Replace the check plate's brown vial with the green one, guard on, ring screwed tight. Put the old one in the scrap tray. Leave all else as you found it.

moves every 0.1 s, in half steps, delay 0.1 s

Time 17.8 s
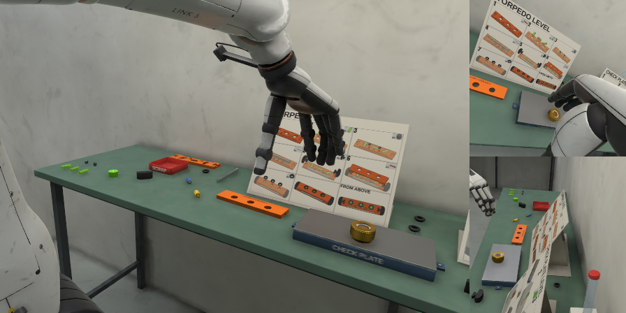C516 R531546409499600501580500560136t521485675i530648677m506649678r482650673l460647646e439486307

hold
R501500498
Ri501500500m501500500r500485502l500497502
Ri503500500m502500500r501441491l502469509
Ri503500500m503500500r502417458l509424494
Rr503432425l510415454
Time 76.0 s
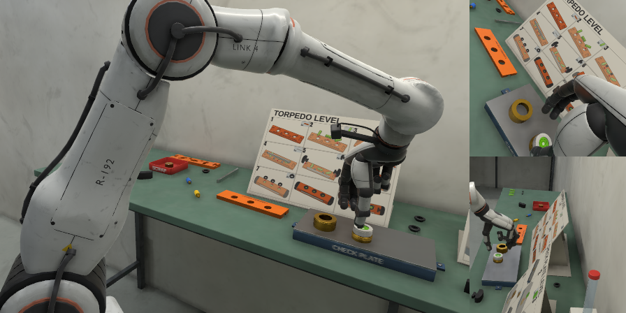C516 R572578421501600500509500600066t522523677i534611678m509610678r486557590l469556580e479492352

R452500533501468503500r500500503
R462506524501476503500l500500502
R474510517501484503500l500501502
R488508507
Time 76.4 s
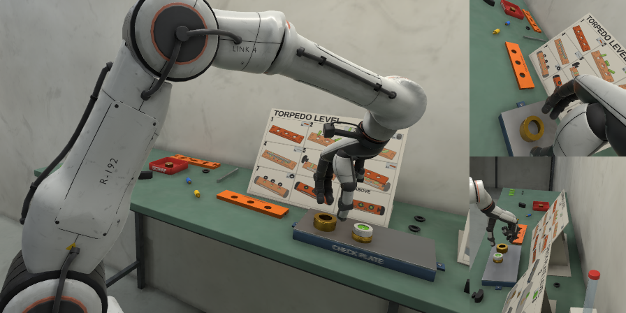C516 R563578428501600500486500599067t522522677i534611678m509610678r486557594l470555583e479493355

hold
hold
R498498499500500500500
R498500499t500503500i500497500m500497500
R496512500t500506500i500495500m500495500
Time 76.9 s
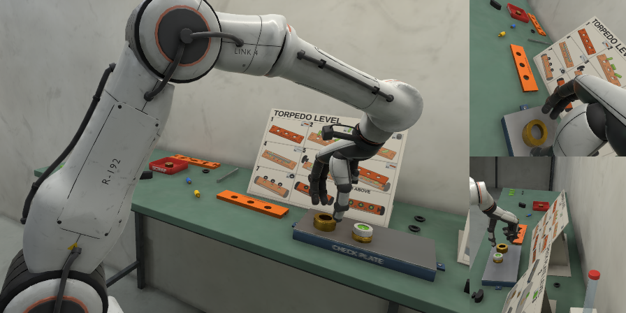C516 R561579429500600500483500598067t522522677i534611678m509610678r486557594l470556585e480493355

R495526502
R496532500t500505500i500495500m500495500
R496530498t500504500i500495500m500495500
R498522499t500504500i500495500m500495500
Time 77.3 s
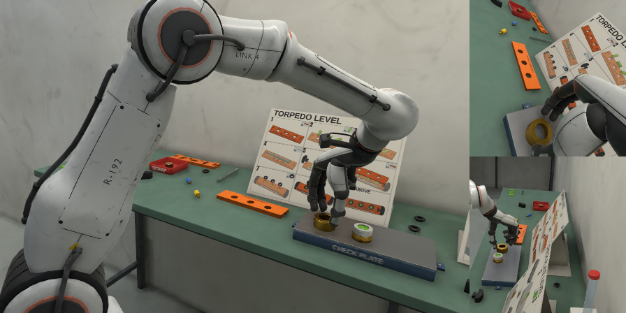C516 R560584429500600500483500598055t522528677i534605678m509605678r486557594l470556585e480494356

R498516499t500505500i500495500m500495500
Rt500500499i500495500m500495500
Rt500501499i499500500m499500500
Rt500510498i499497499m500497499r500500498l501500499
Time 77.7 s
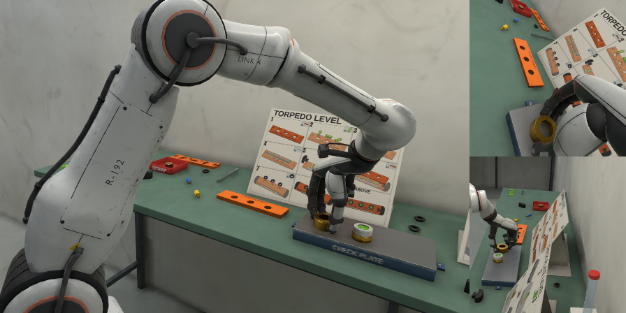C516 R560588429500600500483500598048t522531677i534600678m509599678r486557594l470556585e481494356

Rt501520497i499494499m500494498r500500496l501500496
R498498499t502525495i499490498m500490497r500500496
Rt502522495i499489498r500500496l501501496
Rt501522495i499488497m499488496r500500496l501501496
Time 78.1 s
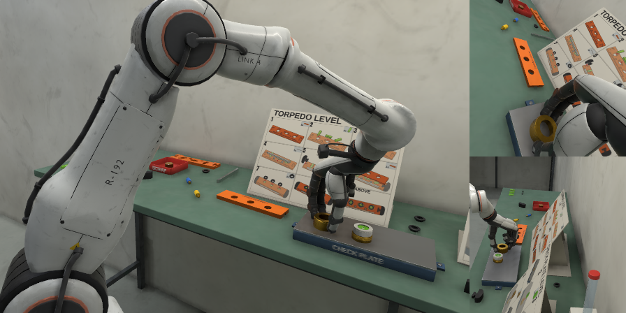C516 R560588429500600500483500598045t522533676i534600678m509599678r486557591l470556581e481494356

Rr500500496
R498496499r500501496l500501497
R499486497r500501496l500501497
R499474497
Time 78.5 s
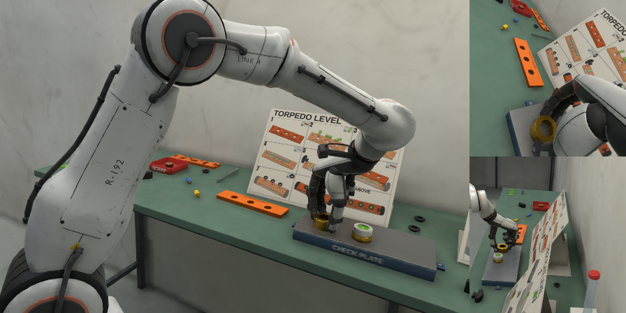C516 R560588429500600500483500598044t522533677i534599678m508599678r486557586l470557577e481494356

R499458497t501523495r499501496l500501497
R502450496500498500500
R518450486500484500500
R535460472500472500500r500502499l500501499
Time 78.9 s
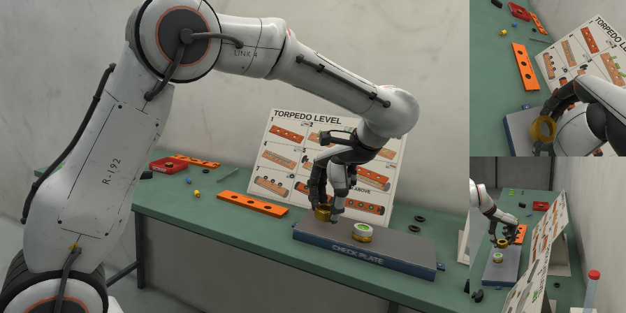C516 R561580429500600500482500598044t522533677i534599678m508599678r486558581l469559573e480493355

R548478463499466502500
R555492457499466502500
R557504458499466502500r499502499
R551510462499468502500
